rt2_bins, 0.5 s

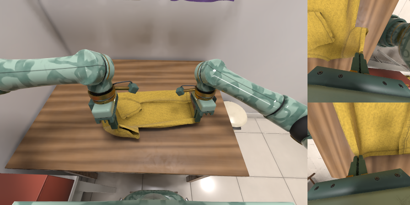R 434 -181 83, -23 -3 -97, 97 9 -23, 4. L 370 136 153, -23 -3 -97, -97 -9 23, 2. Base. Head 0 54. Camera 173 0 561, 58 0 -81, 0 -100 0

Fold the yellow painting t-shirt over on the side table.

0 142 129 131 124 160 128 250 167 131 139 126 160 127 251 128 128 128 128 128
